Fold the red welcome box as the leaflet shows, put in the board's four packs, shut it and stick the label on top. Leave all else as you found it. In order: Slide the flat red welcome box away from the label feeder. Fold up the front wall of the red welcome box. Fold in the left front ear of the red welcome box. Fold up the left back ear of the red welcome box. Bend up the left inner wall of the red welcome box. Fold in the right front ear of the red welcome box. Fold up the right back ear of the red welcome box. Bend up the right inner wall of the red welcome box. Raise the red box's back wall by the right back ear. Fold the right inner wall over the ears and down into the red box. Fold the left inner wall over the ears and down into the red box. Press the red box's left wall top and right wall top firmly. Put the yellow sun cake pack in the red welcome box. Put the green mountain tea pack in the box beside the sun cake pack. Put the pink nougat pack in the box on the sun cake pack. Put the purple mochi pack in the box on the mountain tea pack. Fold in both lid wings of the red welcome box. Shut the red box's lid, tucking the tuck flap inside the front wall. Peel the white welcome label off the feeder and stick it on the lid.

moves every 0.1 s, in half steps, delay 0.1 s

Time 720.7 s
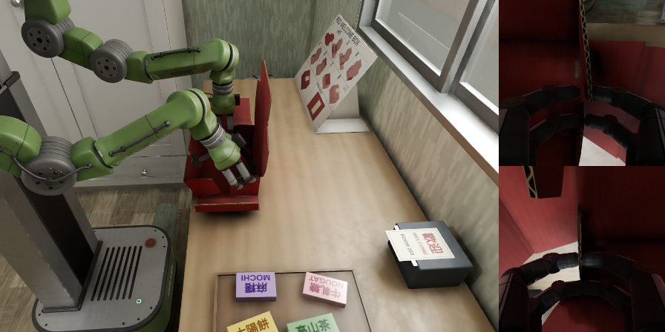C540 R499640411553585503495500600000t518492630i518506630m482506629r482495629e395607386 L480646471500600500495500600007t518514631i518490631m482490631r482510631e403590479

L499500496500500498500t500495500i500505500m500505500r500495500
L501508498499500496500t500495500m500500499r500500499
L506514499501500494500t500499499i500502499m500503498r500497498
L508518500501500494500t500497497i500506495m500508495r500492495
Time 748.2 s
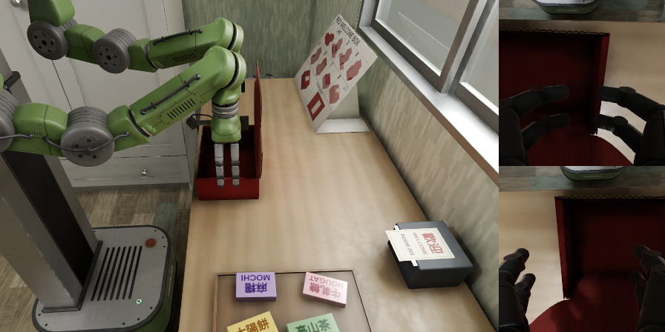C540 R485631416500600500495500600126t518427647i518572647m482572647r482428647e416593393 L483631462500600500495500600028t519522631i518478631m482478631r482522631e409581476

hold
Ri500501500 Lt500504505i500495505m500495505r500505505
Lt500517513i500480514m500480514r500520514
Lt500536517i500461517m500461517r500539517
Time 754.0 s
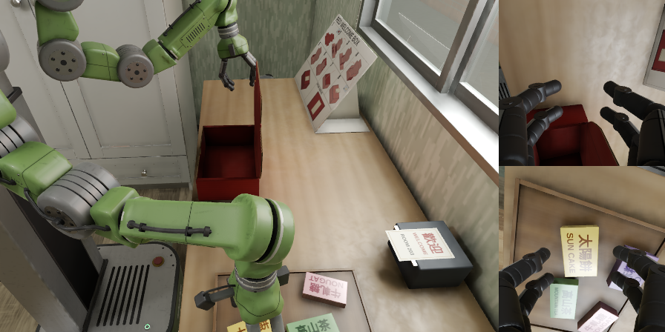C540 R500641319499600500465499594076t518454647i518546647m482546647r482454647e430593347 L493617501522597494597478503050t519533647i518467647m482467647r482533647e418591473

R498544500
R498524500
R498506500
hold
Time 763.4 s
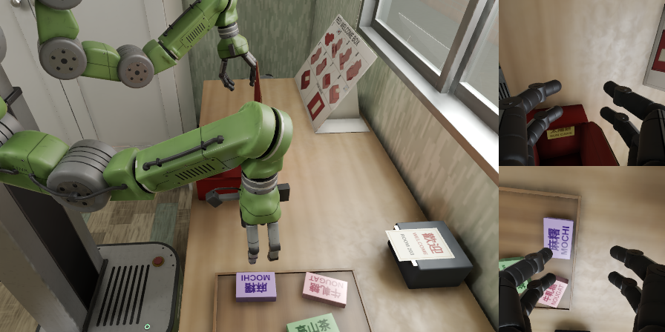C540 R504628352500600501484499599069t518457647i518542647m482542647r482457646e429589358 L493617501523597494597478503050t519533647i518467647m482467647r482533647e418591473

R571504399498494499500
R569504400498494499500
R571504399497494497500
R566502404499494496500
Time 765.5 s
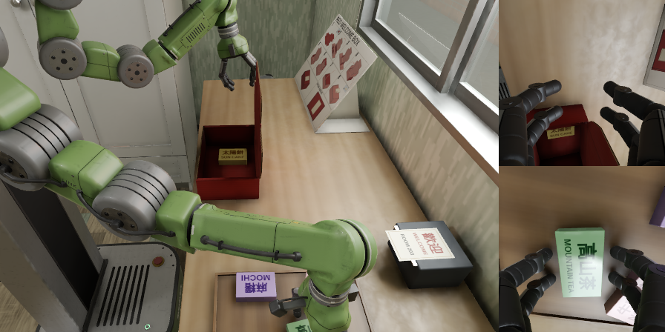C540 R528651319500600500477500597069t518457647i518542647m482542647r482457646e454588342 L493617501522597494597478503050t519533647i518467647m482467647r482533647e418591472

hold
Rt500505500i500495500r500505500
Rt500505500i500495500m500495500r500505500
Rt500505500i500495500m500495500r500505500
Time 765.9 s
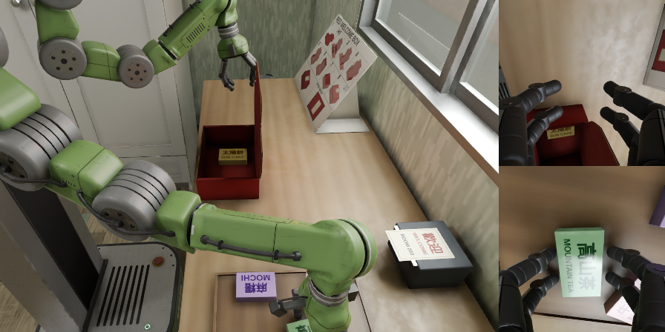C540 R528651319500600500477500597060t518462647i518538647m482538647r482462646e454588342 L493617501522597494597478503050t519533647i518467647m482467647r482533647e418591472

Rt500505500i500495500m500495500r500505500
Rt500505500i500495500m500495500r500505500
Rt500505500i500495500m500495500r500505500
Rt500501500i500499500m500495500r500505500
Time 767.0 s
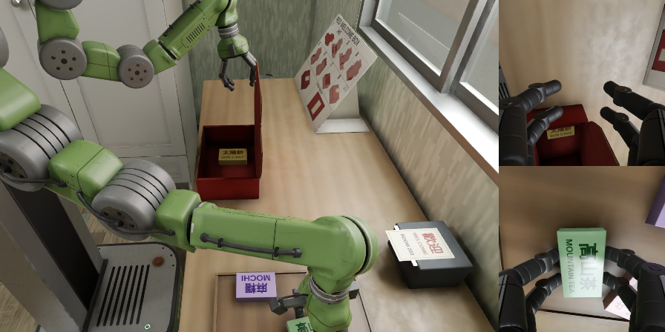C540 R528649319500600500477500597047t518469647i518532646m482532646r482469646e454588342 L493617501522597494597478503050t519533647i518467647m482467647r482533647e418591472

R498450500
R498442500
R498452500
R498476500
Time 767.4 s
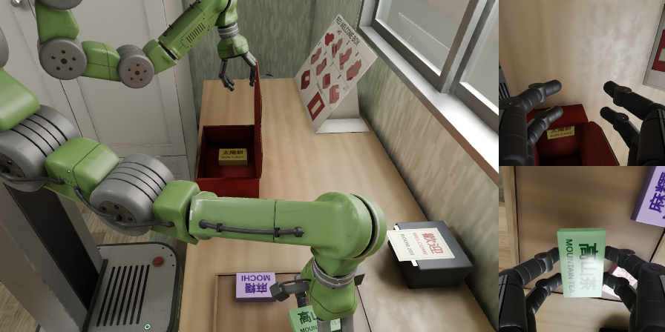C540 R528639319501600500477500597047t518469647i518532646m482532646r482469646e454585342 L493617501522597494597478503050t519533647i518467647m482467647r482533647e418591472

hold
hold
R470486540498502500500
R441474582498506500500
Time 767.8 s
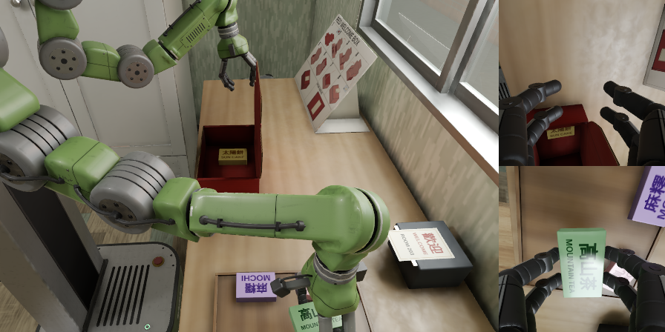C540 R528636319500600500477500597047t518469647i518532646m482532646r482469646e455583342 L493617501522597494597478503050t519533647i518467647m482467647r482533647e418591472

R431472598500508500500
R431476598502508501500
R433482598500508502500
R434486597500508502500
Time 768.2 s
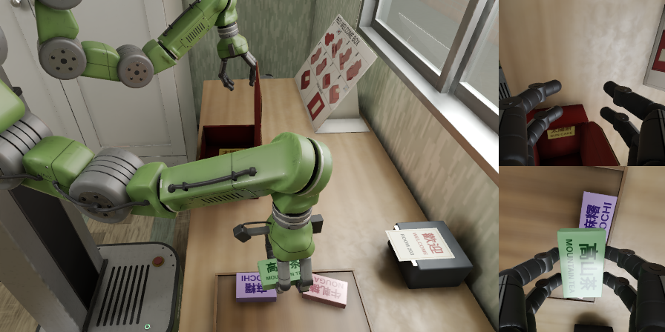C540 R513630341501600499483501599047t518469647i518532646m482532646r482469646e441589352 L493617501522597494597478503050t519533647i518467647m482467647r482533647e418591472

R434488596502508501500
R430490596502508501500
R428492597502508500500
R431492598502508500500
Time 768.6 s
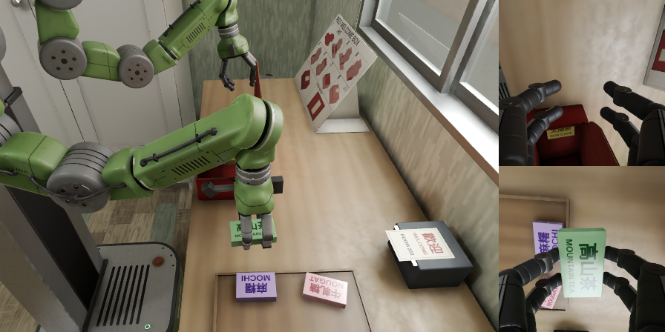C540 R498628362501600499489501599047t518469647i518532646m482532646r482469646e427592360 L493617501522597494597478503050t519533647i518467647m482467647r482533647e418591473

R441494600502508500500
R454496603502506500500
R473498605502504501500
R486500608
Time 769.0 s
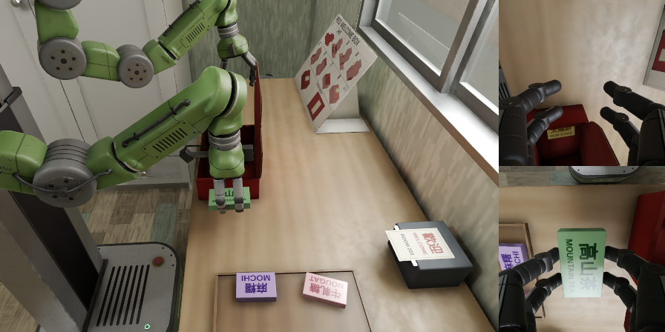C540 R487627384503600499494501600047t518469647i518532646m482532646r482469646e417594365 L493617501522597494597478503050t519533647i518467647m482467647r482533647e418591473

R495502610503502503500
R497502612
R497504610500502502500
R498506605500504502500
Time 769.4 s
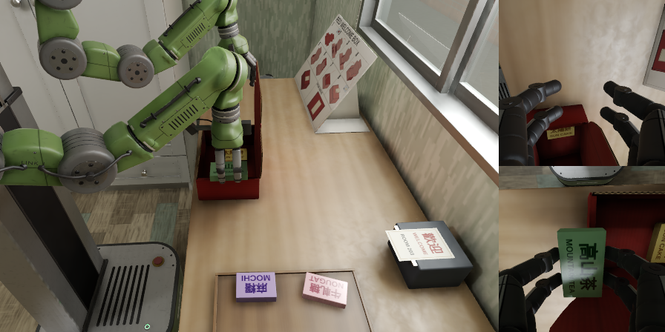C540 R486627408501600499495501600047t518469647i518532646m482532646r482469646e422593373 L493617501522597494597478503050t519533647i518467647m482467647r482533647e418591473

R498518589
R499536568
R500556543
R502568524
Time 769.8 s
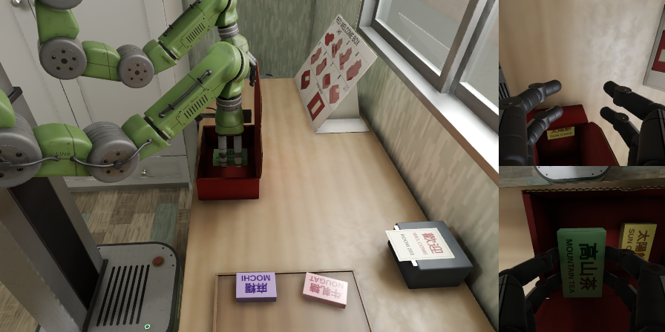C540 R487634426500600499497501600047t518469647i518532646m482532646r482469646e428596382 L493617501522597494597478503050t519533647i518467647m482467647r482533647e418591472

R501572512
R499566506
R499554502502500500500
R498538500
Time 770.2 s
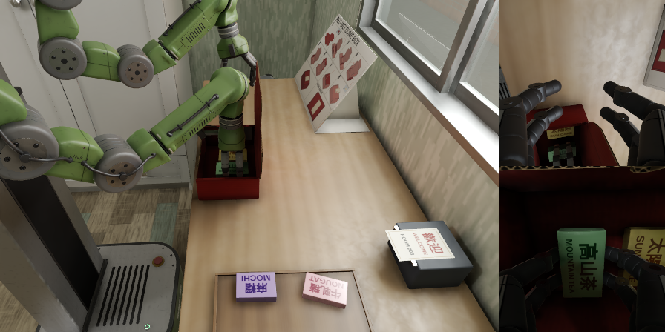C540 R487649429500600499497501600047t518469647i518532646m482532646r482469646e428604384 L493617501522597494597478503050t519533647i518467647m482467647r482533647e418591472

R500518498
R500504498
hold
hold
Rt500505499i500493499m500493499r500506499
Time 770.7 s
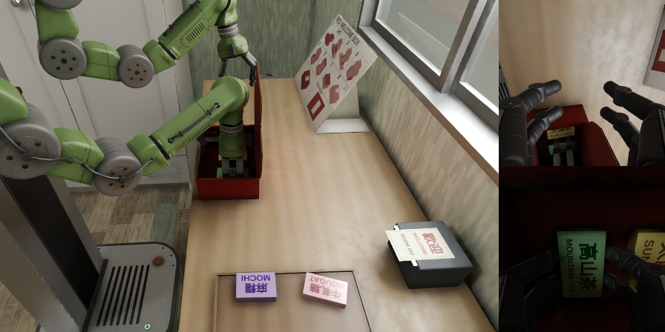C540 R487652429500600500497500600047t518469647i518532646m482531646r482469646e427606383 L493617501522597494597478503050t519533647i518467647m482467647r482533647e418591473

Rt500499500i500499500m500499500r500501500
Ri500501500m500501500r500499500
Rt500499500i500502500m500502500r500499500
Rt500499500i500503500m500503500r500498500
Rt500498500i500503500m500503500r500498500
Rt500493500i500507500m500507500r500494500
R498500499t500494500i500508500m500508500r500493500
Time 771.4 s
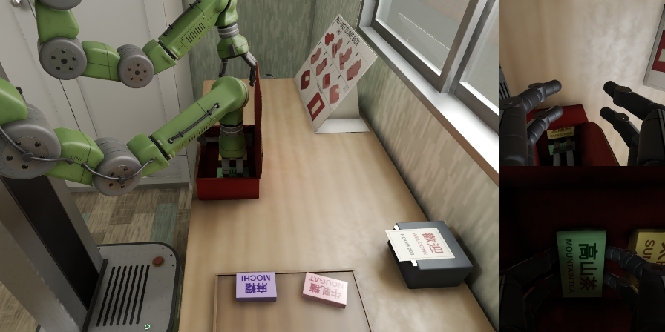C540 R487652429500600500497500600053t518466647i518534646m482534646r482466646e427606383 L493617501522597494597478503050t519533647i518467647m482467647r482533647e418591473

Rt500496500i500508500m500508500r500492500
Ri500506500m500506500
R498484499m500504501
R498454499i500503501m500503501
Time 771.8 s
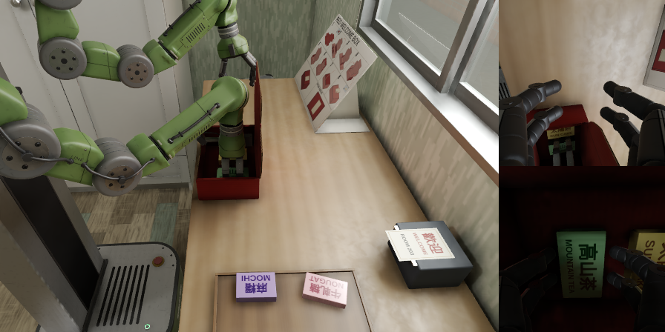C540 R487652429500600500497500600065t518461647i518542646m482541646r482458646e427606383 L493617501522597494597478503050t519533647i518467647m482467647r482533647e418591473

R499428496i500498501m500498501r500502501
R496418493i500496500m500496500r500503500
R495420477500502500500
R493428452r500502500
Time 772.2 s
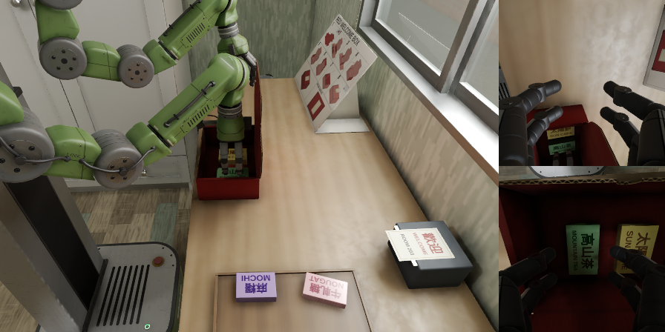C540 R487637428500600500497500600064t518461647i518541647m482541647r482459647e429601384 L493617501522597494597478503050t519533647i518467647m482467647r482533647e418591473

R491448426500504500500
R492472397500508500500
R495490380498510500500
R496496376498510500500
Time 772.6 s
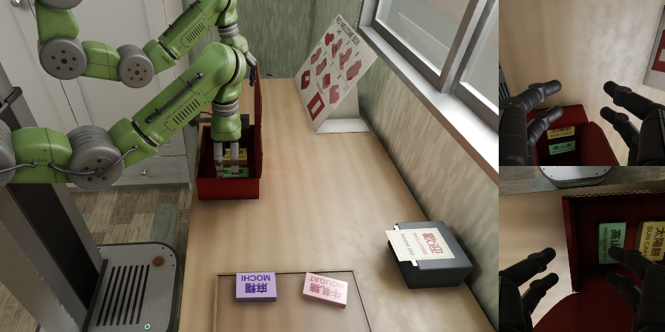C540 R485627410501600501502499600063t518461647i518540646m482540647r482461647e424594376 L493617501522597494597478503050t519533647i518467647m482467647r482533647e418591473

R498496379498510500500
R505496382498510499500
R521500388498510499500
R540502398498510500500
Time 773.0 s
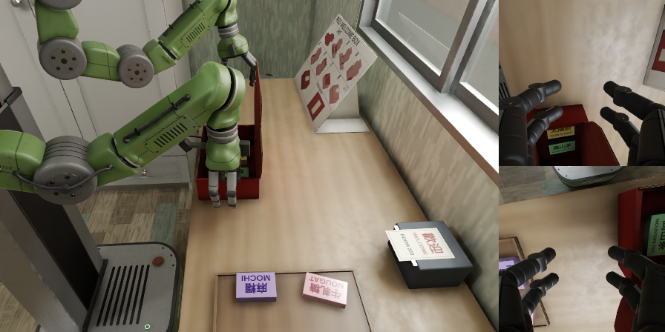C540 R486626384502600501509499600063t518461647i518540646m482540647r482461647e417593366 L493617501522597494597478503050t519533647i518467647m482467647r482533647e418591473

R561504410499510502500
R582504419498510500500
R593504425498510500500
R598506428498510500500
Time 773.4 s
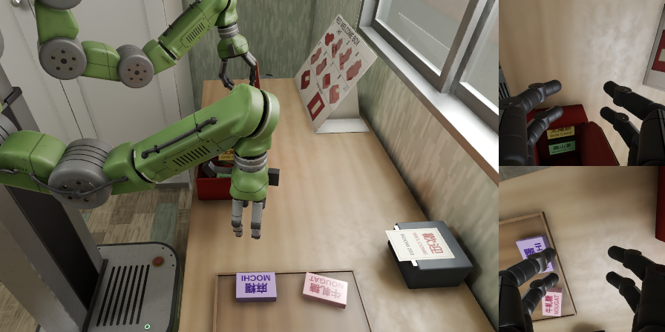C540 R501627365500600501516499599063t518461647i518540646m482540647r482461647e427592362 L493617501523597494597478503050t519533647i518467647m482467647r482533647e418591473

R599506430498510499500
R599504430498510499500
R601502429499510496500
R601504429499510496500
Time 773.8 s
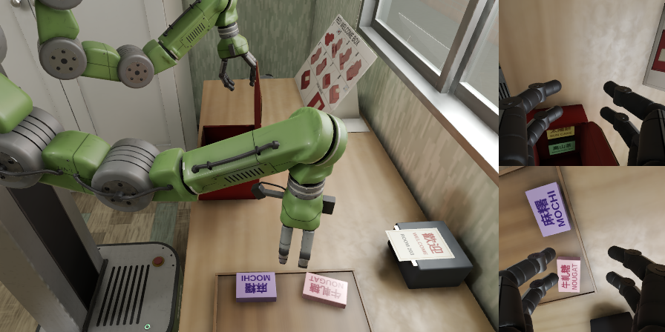C540 R523629350498600500524501597063t518461647i518540646m482540647r482461647e448588357 L493617501523597494597478503050t519533647i518467647m482467647r482533647e418591472

R576502445499508496500
R535498473
R507498494499502496500
hold
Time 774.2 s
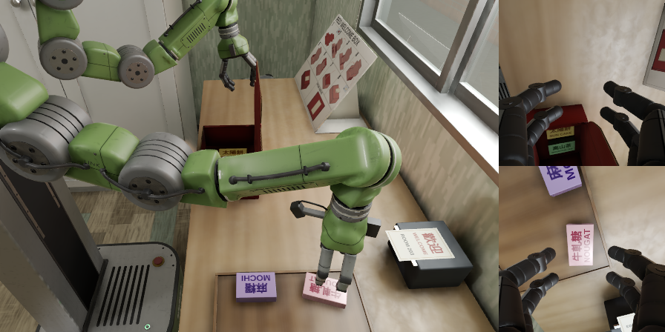C540 R537630341499600500528500596063t518461647i518540646m482540647r482461647e462581351 L493617501522597494597478503050t519533647i518467647m482467647r482533647e418591472

hold
hold
hold
R502498500
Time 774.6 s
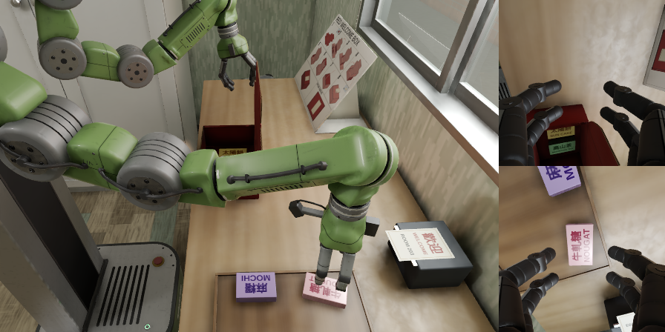C540 R537630341500600500528500596063t518461647i518540646m482540647r482461647e461581352 L493617501522597494597478503050t519533647i518467647m482467647r482533647e418591472

hold
hold
hold
R497536497
R497572495
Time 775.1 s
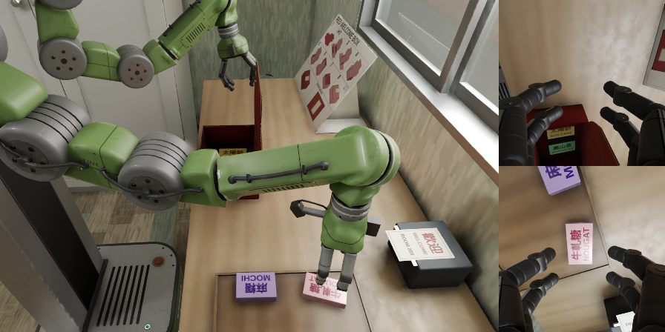C540 R537630341500600500528500596063t518461647i518540646m482540647r482461647e462581352 L493617501522597494597478503050t519533647i518467647m482467647r482533647e418591472

R495576497
R498562499
R498552499
R498542500
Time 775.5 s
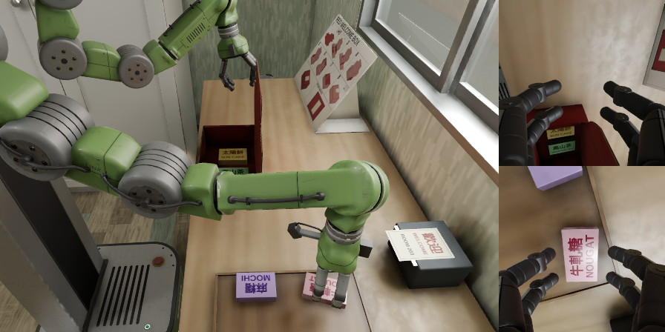C540 R537643341499600500528501596063t518461647i518540646m482540647r482461647e460586351 L493617501522597494597478503050t519533647i518467647m482467647r482533647e418591472

R496524501
hold
R496506499500500500500
Ri500500501
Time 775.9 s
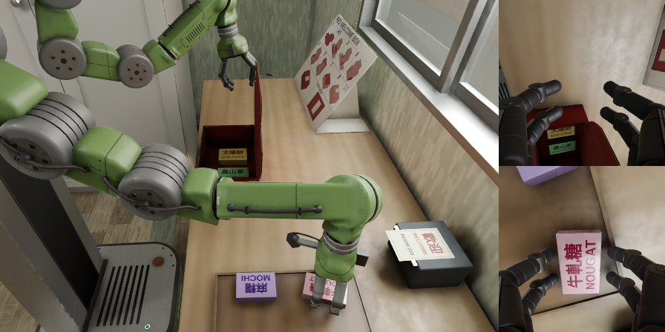C540 R537650341500600500528500596062t518461647i518539646m482540647r482461647e460587351 L493617501523597494597478503050t519533647i518467647m482467647r482533647e418591472

Rt500503500i500497501m500497500r500503500
R496506499t500505500i500495501m500495500r500505500
Rm500495500r500505500
Rt500505500i500495501m500495500r500505500
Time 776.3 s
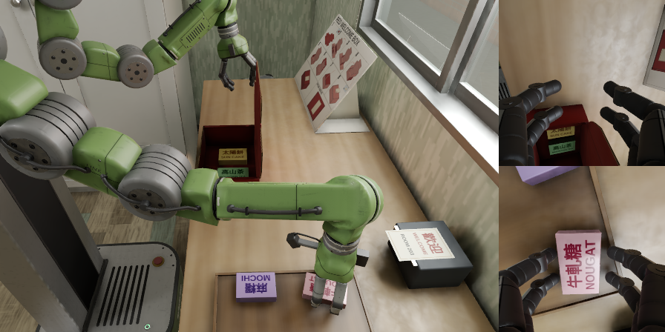C540 R537650341500600501528499596059t518463647i518538646m482538647r482463647e460587351 L493617501522597494597478503050t519533647i518467647m482467647r482533647e418591473

Rt500505500m500495500r500505500
Rt500505500m500495500r500505500
Rt500505500i500500501m500495500r500505500
Rt500506500m500499500r500501500
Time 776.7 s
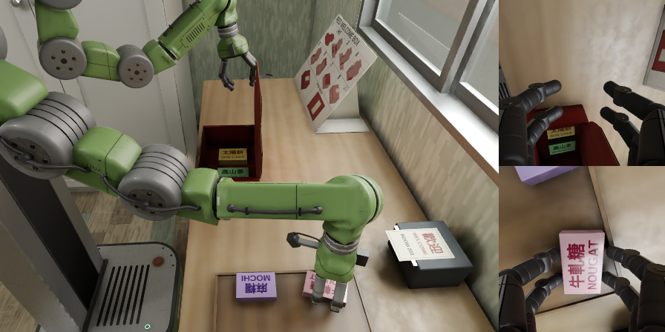C540 R537650341500600501528499596053t518468647i518537646m482533647r482467647e460587351 L493617501523597494597478503050t519533647i518467647m482467647r482533647e418591473

Rt500503499i500495500m500494499r500505499
Rt500505498i500489499m500488497r500510498
R495504497t500508498i500484498m500483496r500514497
R495494497t500508498r500513497
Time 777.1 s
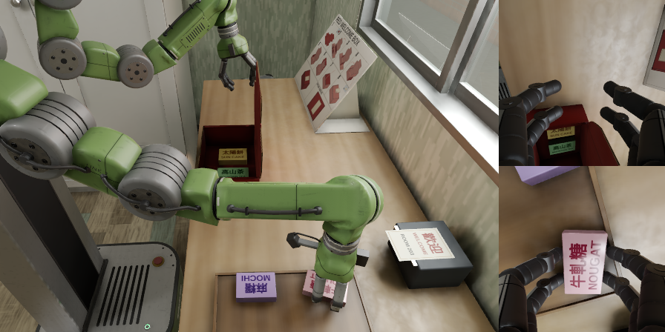C540 R537650341500600501528499596050t518472646i518537646m482532647r482470647e460587351 L493617501523597494597478503050t519533647i518467647m482467647r482533647e418591473

R498478499i500489498
R498460499r500513497
R496452501
R498444500
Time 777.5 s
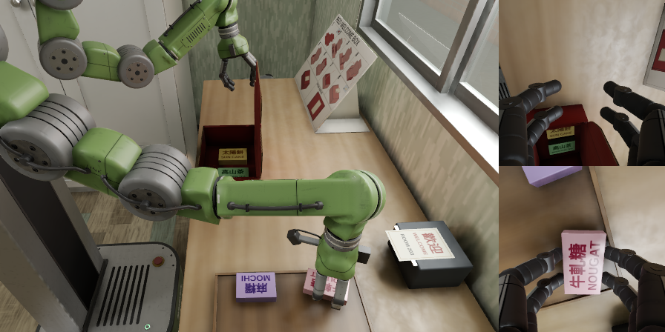C540 R537646341500600500528500596045t518472646i518533646m482531646r482471646e460587351 L493617501522597494597478503050t519533647i518467647m482467647r482533647e418591472

R498442500
R498464500
hold
hold
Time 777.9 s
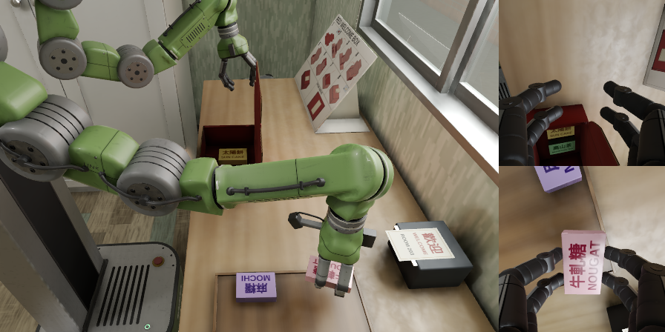C540 R537636341500600500528500596045t518472646i518533646m482531646r482471646e461584351 L493617501522597494597478503050t519533647i518467647m482467647r482533647e418591472

R498498499
R491494504500498500500
R456484531500494500500
R419474558500488500500
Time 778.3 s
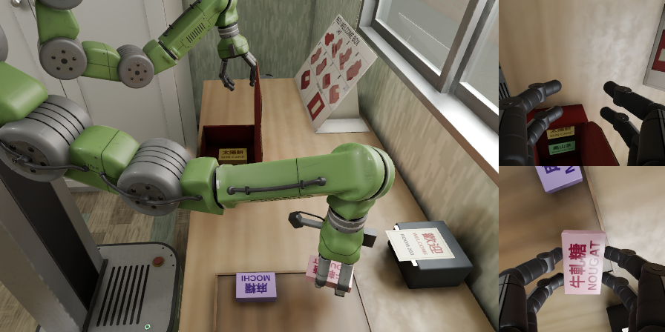C540 R536636341500600500528500596045t518472646i518533646m482531646r482471646e460584351 L493617501522597494597478503050t519533647i518467647m482467647r482533647e418591472

R401470570500486500500
R398472573500486500500
R400480573500486502500
R400486573500486502500
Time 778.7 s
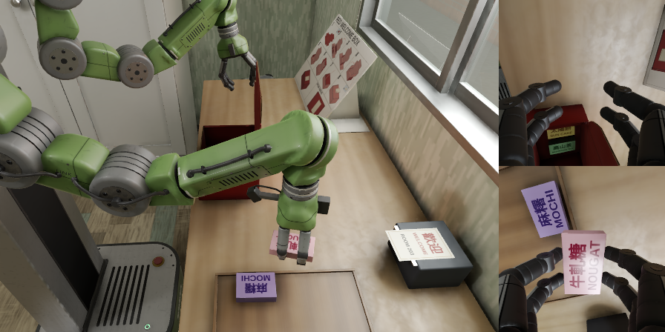C540 R517630355501600500518500598045t518472646i518533646m482531646r482471646e443592358 L493617501522597494597478503050t519533647i518467647m482467647r482533647e418591472

R400488573500486502500
R400488573502484500500
R412490578502486500500
R427494585500490500500
